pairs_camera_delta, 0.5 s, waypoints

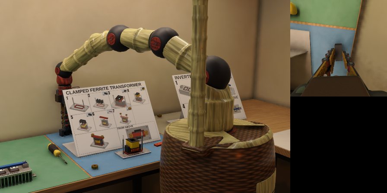R -389 143 1902, -1 97 23, -65 -18 74, 27. Base. Camera 1420, 0 -97 -23

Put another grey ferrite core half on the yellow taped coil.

position x=+17 y=-173 z=-53 rotation rx=+0.2 ry=+0.4 rz=+0.3 grip=-5
